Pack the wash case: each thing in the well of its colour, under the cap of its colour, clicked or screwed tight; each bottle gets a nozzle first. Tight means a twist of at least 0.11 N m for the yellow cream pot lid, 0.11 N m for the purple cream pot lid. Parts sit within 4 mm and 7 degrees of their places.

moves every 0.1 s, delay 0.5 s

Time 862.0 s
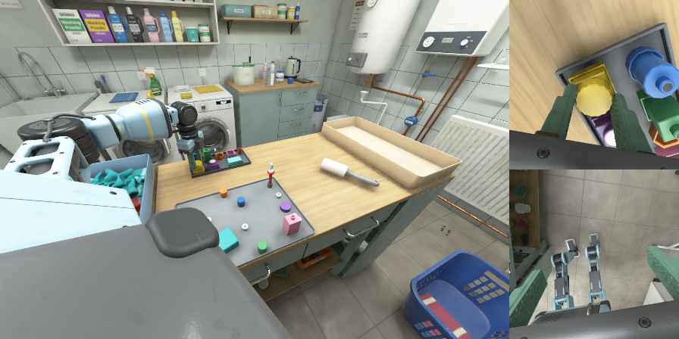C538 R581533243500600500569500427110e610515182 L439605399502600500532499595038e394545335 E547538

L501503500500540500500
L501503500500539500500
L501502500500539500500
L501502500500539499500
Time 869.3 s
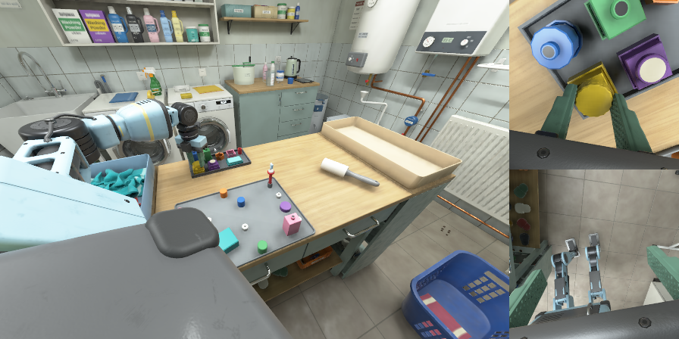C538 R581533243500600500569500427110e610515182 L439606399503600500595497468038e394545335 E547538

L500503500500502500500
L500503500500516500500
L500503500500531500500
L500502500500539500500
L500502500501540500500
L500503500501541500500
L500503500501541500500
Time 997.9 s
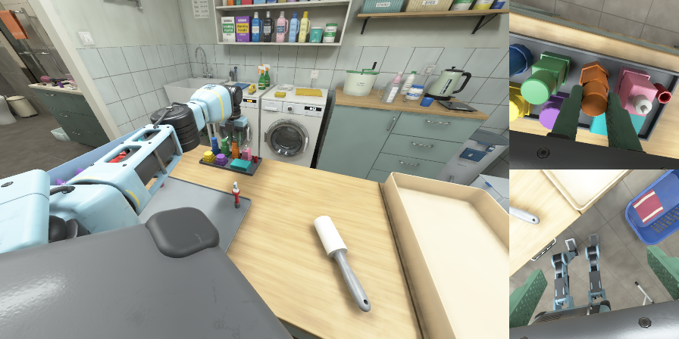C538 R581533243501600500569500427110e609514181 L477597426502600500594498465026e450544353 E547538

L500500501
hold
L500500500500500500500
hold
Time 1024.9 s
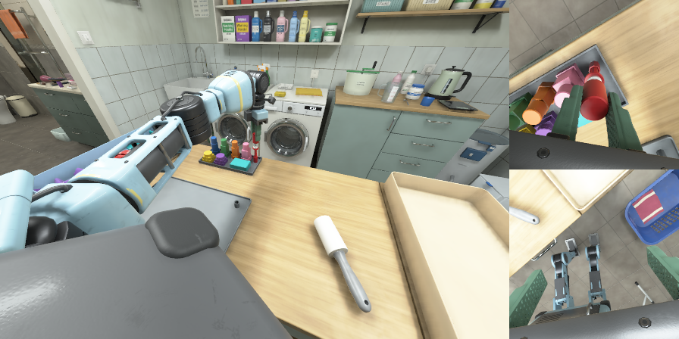C538 R580533243500600500569500427110e609513181 L501584417502600500545499411026e458538352 E547538

L500504500
L500505500
L500505500
L500505500
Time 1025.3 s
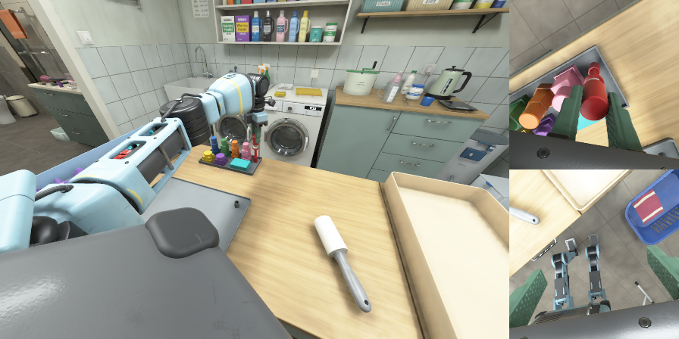C538 R580533243500600500569500427110e609513181 L501586416502600500545499411026e457539352 E547538

L500505500
L500506500
L500508501
L500510501
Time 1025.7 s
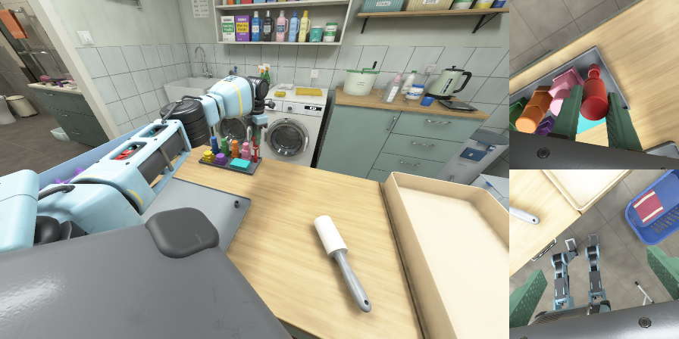C538 R580533243500600500569500427110e609513181 L501589416502600500545499411026e457541352 E547538

L500512501
L499514501499500501500
L499517501
L500518501
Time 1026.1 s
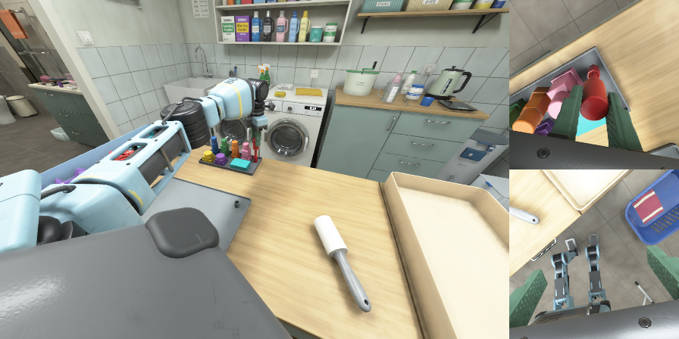C538 R580533243501600500569500427110e609514182 L501590417502600500545499411026e457541353 E547538

L500502502
hold
hold
hold
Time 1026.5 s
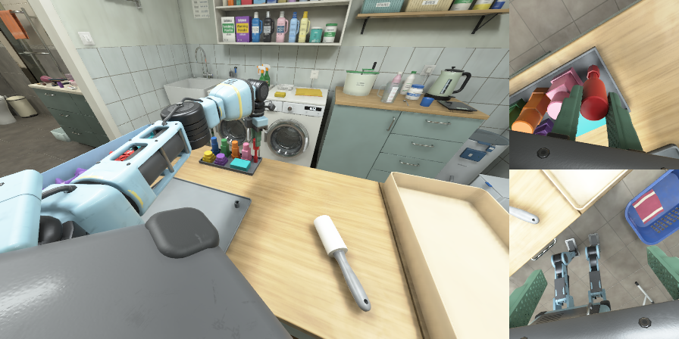C538 R580533243501600500569500427110e609514182 L501590417502600500545499411026e457542353 E547538

hold
hold
L500502500500500500534
hold
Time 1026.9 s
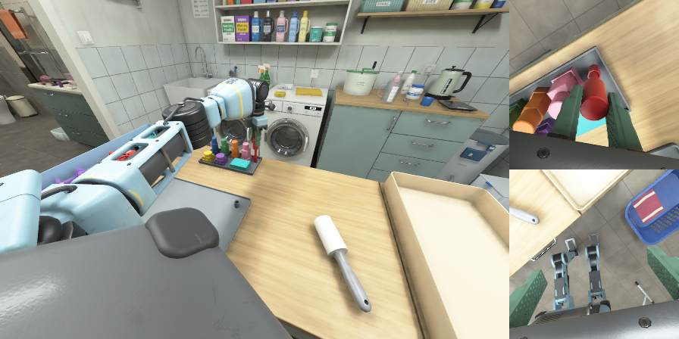C538 R580533243500600500569500427110e609513181 L501590416502600499545498411026e458541352 E547538

hold
hold
hold
hold
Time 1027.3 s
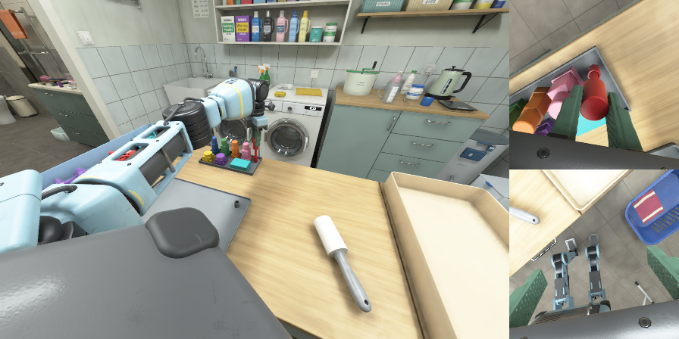C538 R580532243501600500569500427110e609513181 L501590417502600499545499411026e458541352 E547538

L498499500
L493496499
L486489499
L478477498
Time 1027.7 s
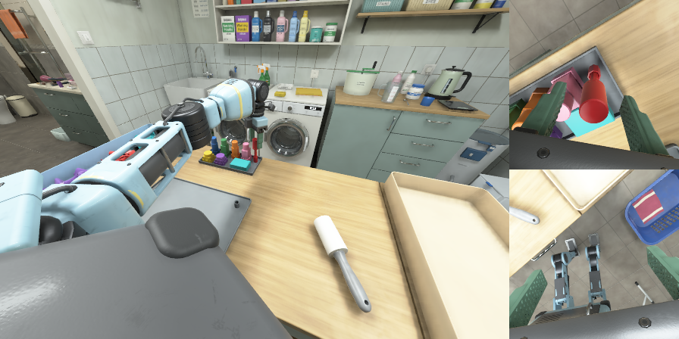C538 R580532243501600500569500427110e609513181 L501591417502600500545499411060e458542352 E547538

L474468497
L476467498
L481473498
L487483499
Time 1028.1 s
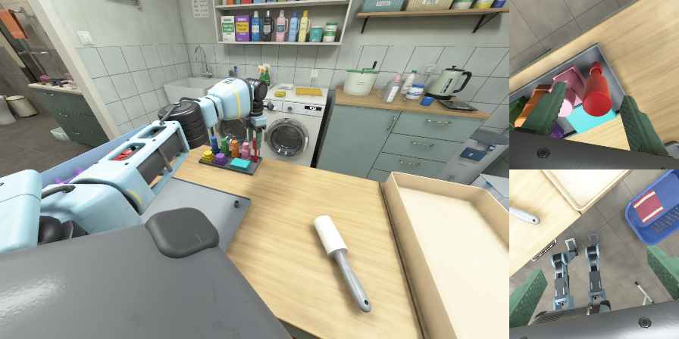C538 R580533243500600500569500427110e609513181 L498589416502600500545499411060e456541352 E547538

L492492499
L496498500
hold
hold
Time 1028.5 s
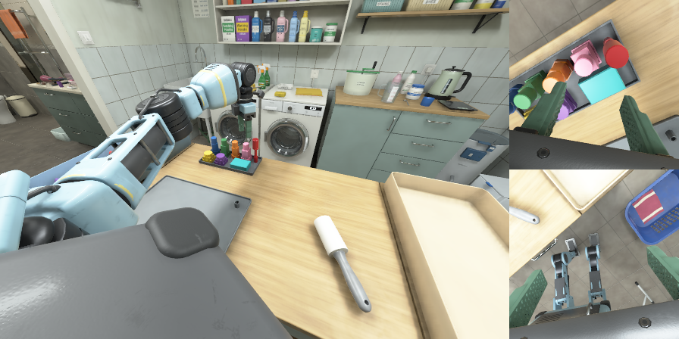C538 R580532243500600500569500427110e609513181 L488576415502600500545499410060e446537353 E547538

hold
hold
hold
hold
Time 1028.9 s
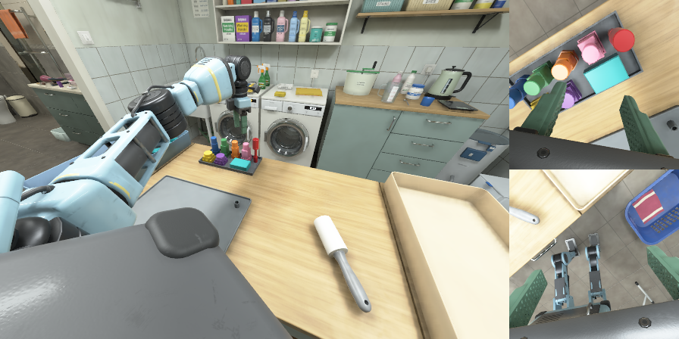C538 R580533243500600500569500427110e609513181 L485573415502600500545499410060e442535352 E547538

hold
hold
hold
hold
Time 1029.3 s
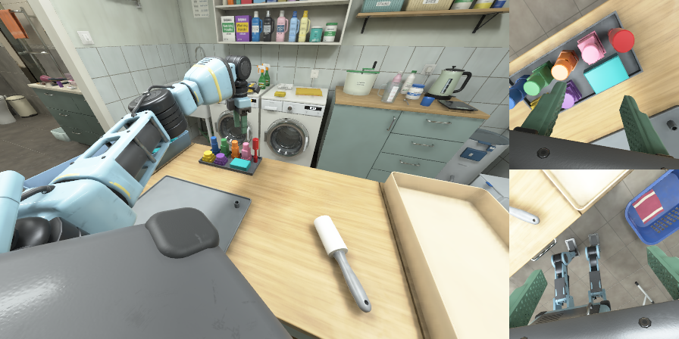C538 R580533243500600500569500427110e609513181 L485573415502600500545499410060e442535353 E547538

hold
hold
hold
hold
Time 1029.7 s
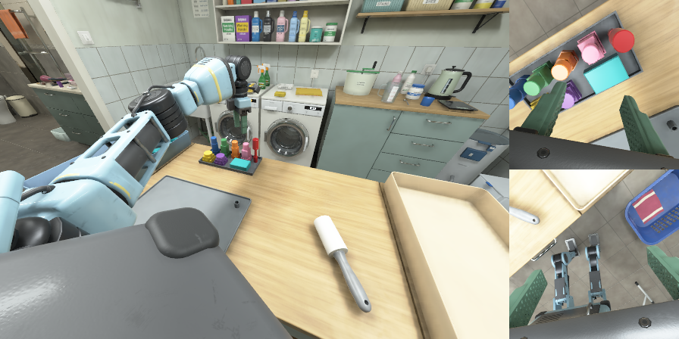C538 R580533243500600500569500427110e609513181 L485573415502600500545499410060e442535353 E547538

done
